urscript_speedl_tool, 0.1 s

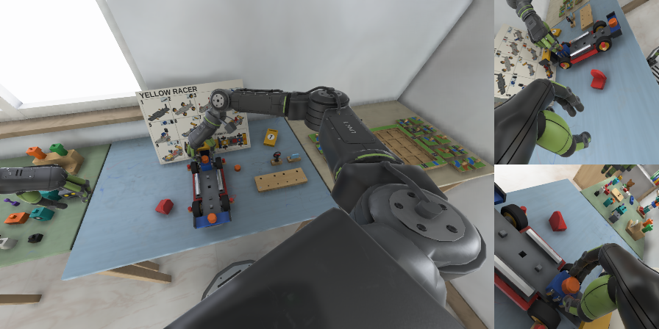R -159 476 416, 1 100 0, -90 1 -44, 31, tips 16 24 124, 23 70 125, 6 70 125, -10 41 62, -21 40 56. L -467 410 201, -1 100 0, -84 -1 -55, 33, tips 16 -23 124, 24 -70 126, 6 -71 125, -10 -41 66, -21 -39 59. Base. Camera 588, 0 78 62, 100 0 0

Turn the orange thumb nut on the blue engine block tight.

speedl(in_tool([-0.002, 0.001, -0.003, 0.00, 0.00, -1.96]), a=5) # right
rq_move(170) # right
set_thumb([0.000, 0.000, 0.000]) # right
set_index([0.000, 0.000, 0.000]) # right
set_middle([0.000, 0.000, 0.000]) # right
set_ring([0.000, 0.004, 0.010]) # right
set_little([0.000, 0.000, 0.000]) # right
speedl(in_tool([0.000, 0.000, 0.000, 0.00, 0.00, 0.00]), a=5) # left
rq_move(169) # left
set_thumb([0.000, 0.000, 0.000]) # left
set_index([0.000, 0.000, 0.000]) # left
set_middle([0.000, 0.000, 0.000]) # left
set_ring([0.000, 0.000, 0.000]) # left
set_little([0.000, 0.000, 0.000]) # left
set_base([0.000, 0.000, 0.00])
